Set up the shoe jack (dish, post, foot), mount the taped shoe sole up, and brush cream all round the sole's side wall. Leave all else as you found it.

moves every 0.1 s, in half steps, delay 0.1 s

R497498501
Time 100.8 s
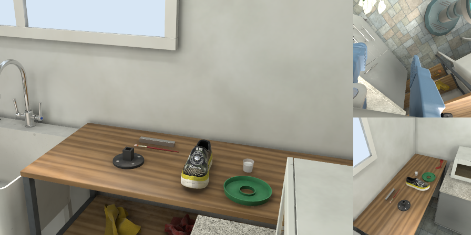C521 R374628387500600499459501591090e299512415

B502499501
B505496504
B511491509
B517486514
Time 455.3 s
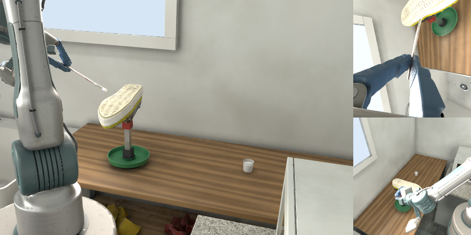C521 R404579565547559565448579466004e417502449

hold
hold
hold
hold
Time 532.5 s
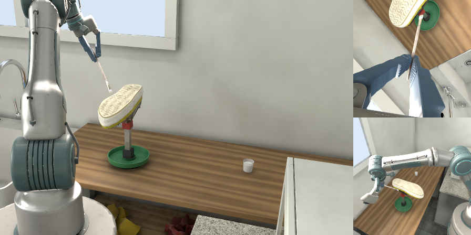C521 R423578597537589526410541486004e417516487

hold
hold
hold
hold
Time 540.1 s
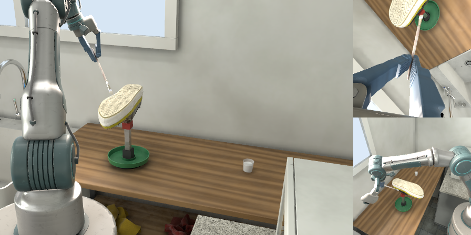C521 R423578597537589526410541486004e417516487

hold
hold
hold
hold
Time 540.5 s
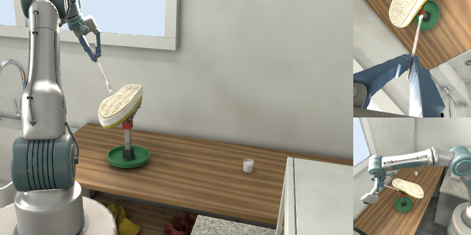C521 R423578597537589526410541486004e417516487

hold
hold
R502484508
R504468524500498500500
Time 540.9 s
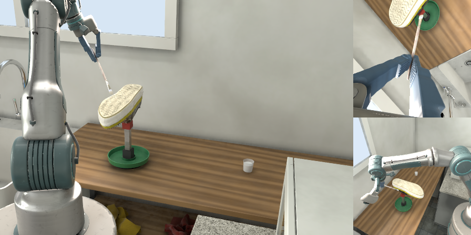C521 R423578597537589526410541486004e417516487

R511452547498498499500
R517440563498496496500
R528450565498494496500
R541464559500494496500
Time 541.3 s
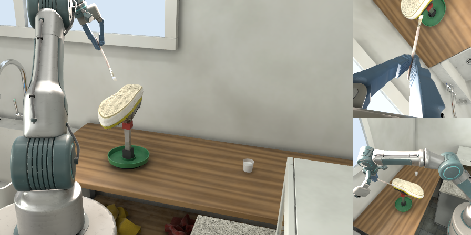C521 R425567609537589525411542483004e416524498

R553482550500494496500
R571510541499494494500
R584538532497494493500
R589554521496494495500
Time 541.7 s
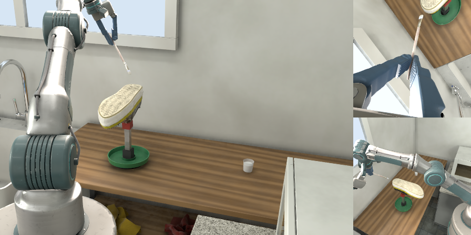C521 R440568621539589525413544478004e422541514

R585558511498492496500
R585560509498492496500
R583560508498494496500
R583562510498494496500
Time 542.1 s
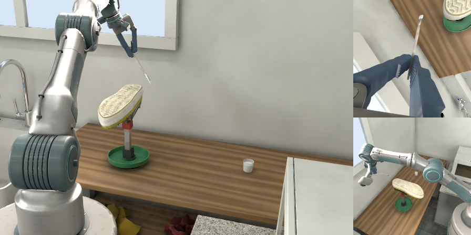C521 R457580624540588525416546472004e428541514

R575554509
R554538504501498498500
R533522500
R514506497
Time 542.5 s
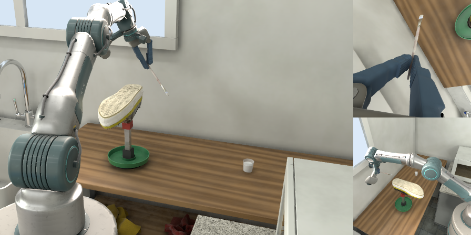C521 R471591627541588525417547470004e435544516

R503500495
hold
hold
hold
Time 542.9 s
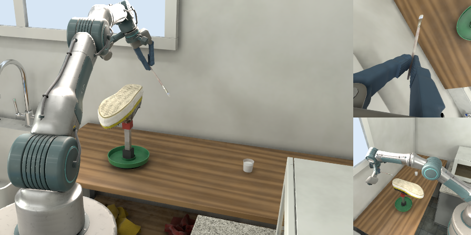C521 R471592627541588525417547470004e436544516

hold
hold
hold
hold
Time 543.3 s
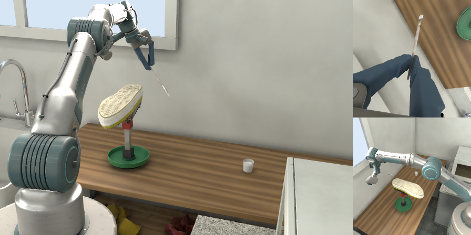C521 R471592627541588525417547470004e436544516

hold
hold
hold
hold
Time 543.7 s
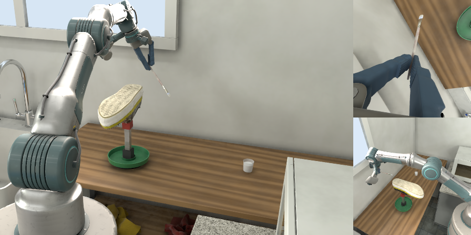C521 R471592627541588525417547470004e436544516

hold
hold
hold
hold
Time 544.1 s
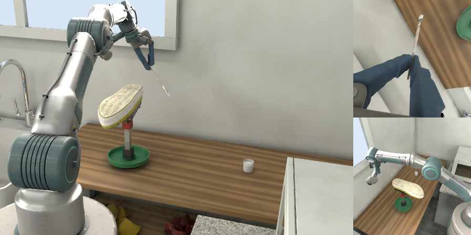C521 R471592627541588525417547470004e436544516

hold
hold
hold
hold
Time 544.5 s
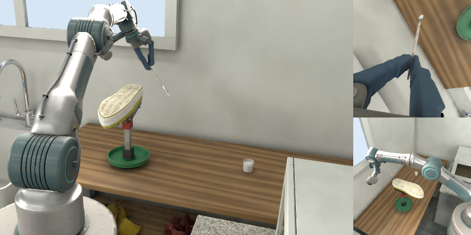C521 R471592627541588525417547470004e436544516

hold
hold
hold
hold
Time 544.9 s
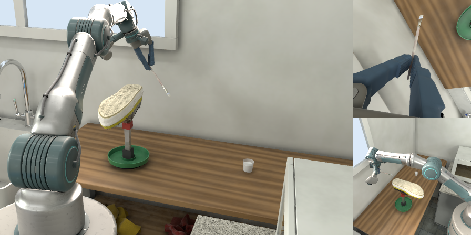C521 R471592627541588525417547470004e436544516

hold
hold
hold
hold
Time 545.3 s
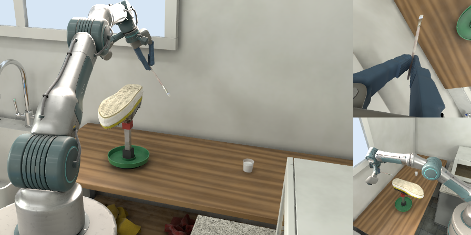C521 R471592627541588525417547470004e436544516

hold
R504478493504502500500
R510460488508504503500
R532452461508512510500
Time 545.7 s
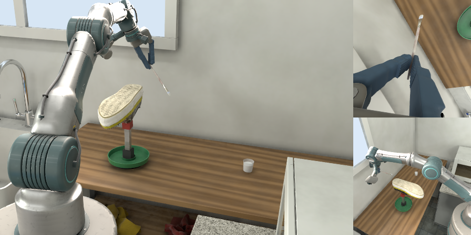C521 R472589627541587527417548472004e436543515

R555456435509524520500
R568472422513536532500
R566494421512546541500
R558518430510550544500
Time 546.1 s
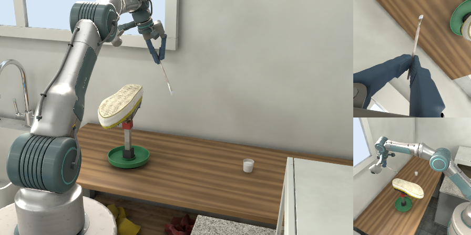C521 R484582614530592526406533494004e442532505

R547540440510550544500
R535560451507550545500
R525574461504550545500
R515584476502550546500
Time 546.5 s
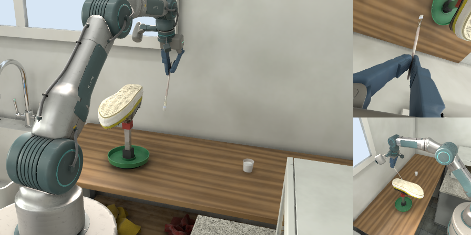C521 R493593602507597525405498532004e452528498

R507588485502550546500
R498590492502548546500
R494588494499548547500
R494586498497550546500
